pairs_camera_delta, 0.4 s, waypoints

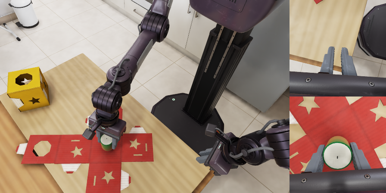R -129 158 733, -12 72 69, -91 -35 21, 45. L 179 189 659, -37 36 86, 58 -63 51, 12. Base. Camera 1495, 5 -61 -79

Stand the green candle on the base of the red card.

R: position x=-1 y=+13 z=+14 rotation rx=-0.4 ry=-0.4 rz=-0.3 grip=-3 | L: position x=+0 y=+0 z=+0 rotation rx=+0.0 ry=-0.1 rz=+0.0 | base forward=+0 left=+0 turn_left=+0.0
